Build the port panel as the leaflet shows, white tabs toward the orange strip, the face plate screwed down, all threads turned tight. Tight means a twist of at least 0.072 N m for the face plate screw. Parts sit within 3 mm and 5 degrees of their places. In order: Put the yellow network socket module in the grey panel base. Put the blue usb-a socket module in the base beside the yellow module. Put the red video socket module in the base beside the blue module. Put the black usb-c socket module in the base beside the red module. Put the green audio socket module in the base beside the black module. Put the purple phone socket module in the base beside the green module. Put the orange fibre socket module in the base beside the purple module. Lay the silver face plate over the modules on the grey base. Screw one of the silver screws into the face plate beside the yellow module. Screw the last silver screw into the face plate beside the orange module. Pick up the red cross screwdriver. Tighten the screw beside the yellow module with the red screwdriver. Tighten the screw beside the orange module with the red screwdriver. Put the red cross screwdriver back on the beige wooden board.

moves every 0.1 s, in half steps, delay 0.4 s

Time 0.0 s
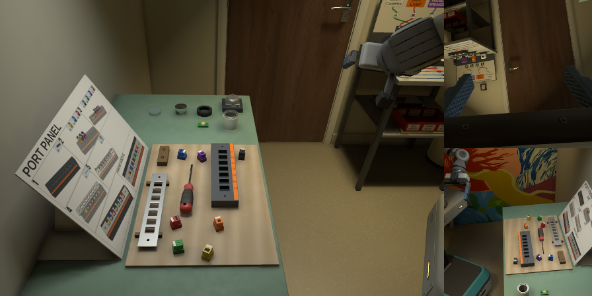C536 R591573435513553584402497518110e655490359

hold
B502500504
B506500514
B511500530
B517501549
R496500499 B522501567
R498500498 B527502582
B531502594
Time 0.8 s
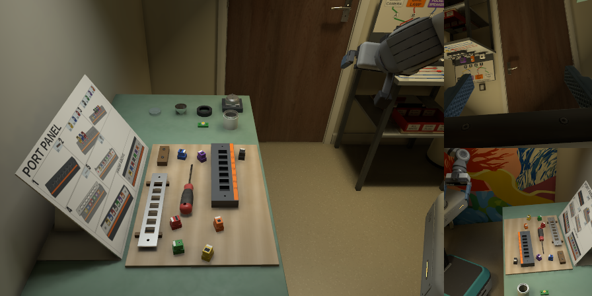C536 R588573435512553584401496517110e654490359

B532502605
R500500500 B533503611
R500500500500498500500 B533505612
B530504605
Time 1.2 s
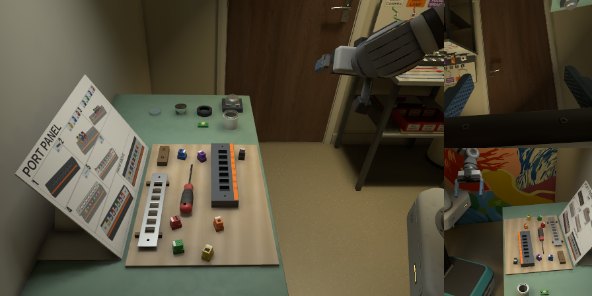C536 R570573429502553585400496504110e646490362

R500500500500500500500 B523502595
B521507578
R499500496 B518510550
B509506528
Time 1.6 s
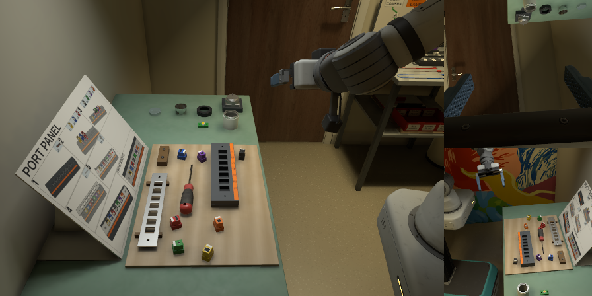C536 R542573412483553583402497481110e632490364

R510498513 B503506514
R509496509
hold
hold
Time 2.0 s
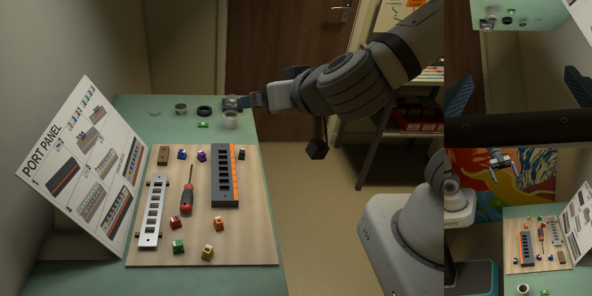C536 R525573393467553578407497463110e622490364

hold
hold
R500500498500502500500
hold
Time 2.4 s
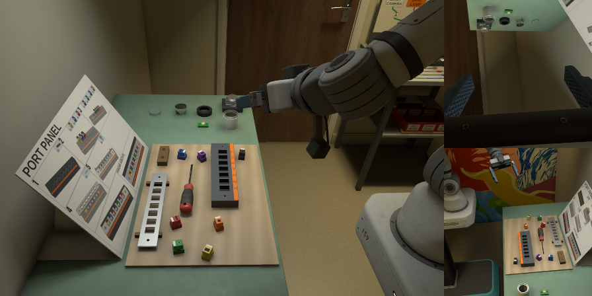C536 R526573394466553578407497462110e622490364

hold
hold
R498510498493504507500 B500500500
R494524497484512518493
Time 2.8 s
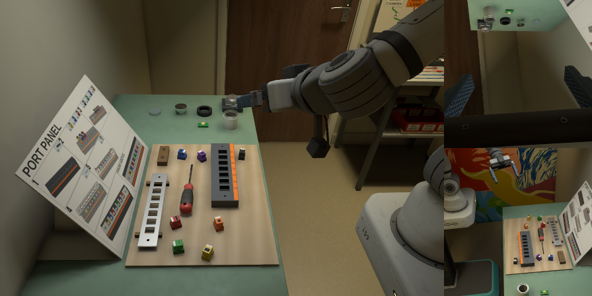C536 R526573395467553578407496463110e622490364

R491544493470522532500
R487560490456530543487
R485570488449536548500
R485574488445542549492
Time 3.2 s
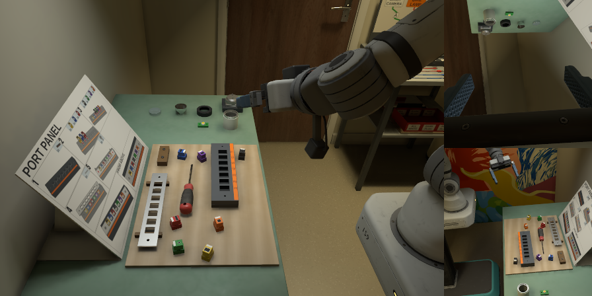C536 R526574394467555577407492465110e621490364

R486576486443546547500
R486576486442550545495
R484576486442552543500
R484574486440554539494
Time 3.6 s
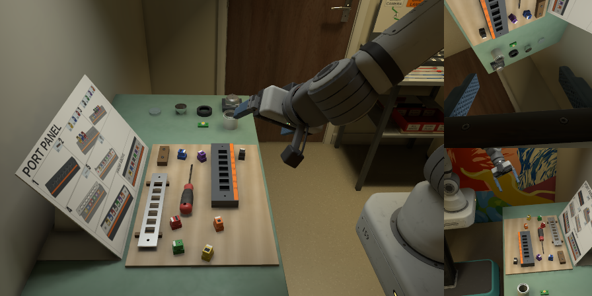C536 R523587392465567565410456496093e617490363

R486574484441554535500
R486574484442556531494
R486572484442556527500
R486566486445554521495
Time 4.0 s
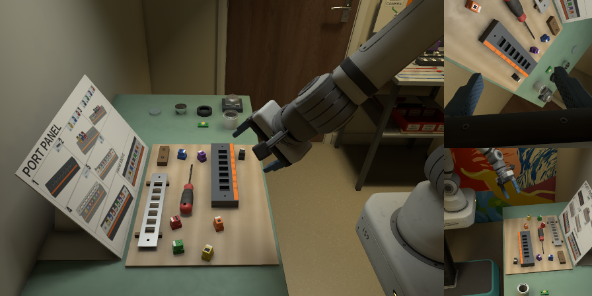C536 R520603389462579548436440548081e608490363

R491548489458542515500
R497530494475526509500
R499518494485516504500
R497514496488512502500
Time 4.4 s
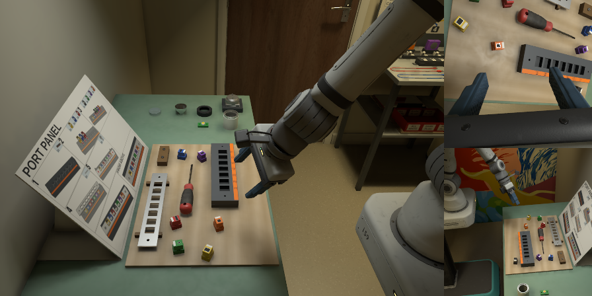C536 R517619386460587528476461589069e596492364

R494514497487512504500
R496514497487514504500
R496514497487514504500
R497514496485512504497
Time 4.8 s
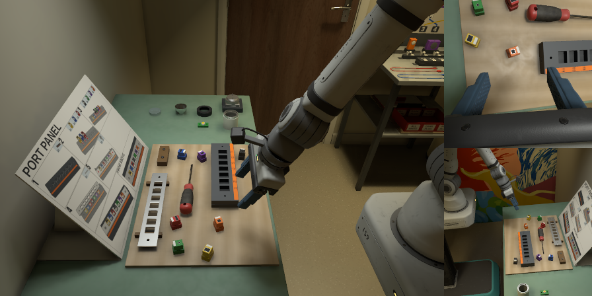C536 R516625384460590519495477597069e588493366

R497516496487512504500
R497514496489512505500e485506506
R499512496490510503500e475500507
R495514495488512500500
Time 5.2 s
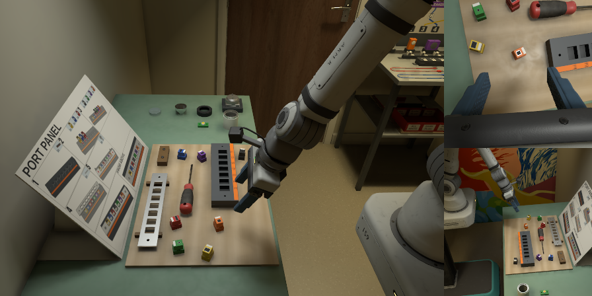C536 R515628384459590514505487599069e585494368

R495522495490510501500
hold
R502498498
hold
